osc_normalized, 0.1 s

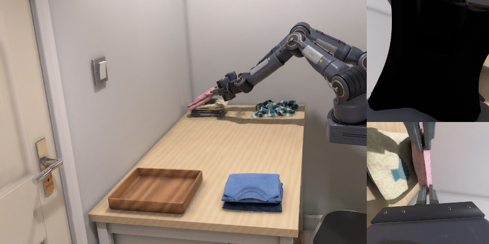R 799 -111 130, 93 16 -33, 32 9 94, 7. L 775 -12 130, 91 -28 -30, -33 -9 -94, 5. Base. Camera -239 1929 634, 51 -81 -28, -86 -51 -8

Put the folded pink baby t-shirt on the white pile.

[-0.035, -0.008, -0.033, -0.004, 0.009, 0.000, 0.89, -0.035, -0.008, -0.034, -0.006, 0.009, 0.000, 1.00, 0.000, 0.000, 0.000]
